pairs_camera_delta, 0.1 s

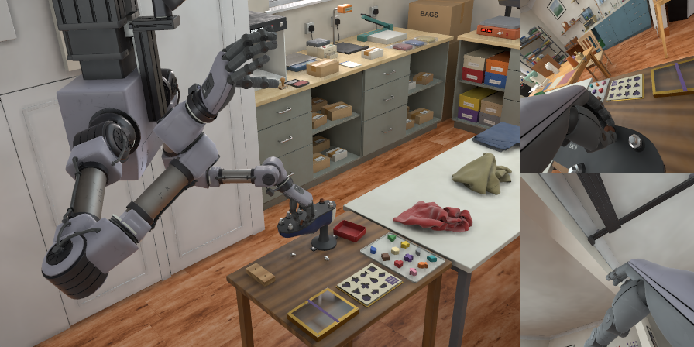R 18 -204 957, 97 -23 5, -9 -59 -80, 96, tips 15 -12 123, 26 105 124, 5 106 125, -16 106 122, -40 102 103. L 149 172 1914, 5 89 45, -97 -7 25, 9, tips 15 -35 125, 21 -57 125, 5 -60 126, -12 -43 55, -28 -40 51. Base. Camera 1232, -7 -89 -46

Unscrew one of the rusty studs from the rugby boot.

R: position x=+0 y=+0 z=+0 rotation rx=+0.1 ry=+0.0 rz=+0.0 index index_x=+0 index_y=+0 index_z=+0 ring ring_x=+0 ring_y=+0 ring_z=+0 | L: position x=+3 y=+0 z=+3 rotation rx=-1.0 ry=-26.9 rz=-14.3 grip=-9 thumb thumb_x=+3 thumb_y=-26 thumb_z=-11 index index_x=-1 index_y=+12 index_z=-5 middle middle_x=+0 middle_y=+16 middle_z=-7 ring ring_x=+0 ring_y=+1 ring_z=+1 little little_x=+0 little_y=+0 little_z=+0 | base forward=+0 left=+0 turn_left=+0.0
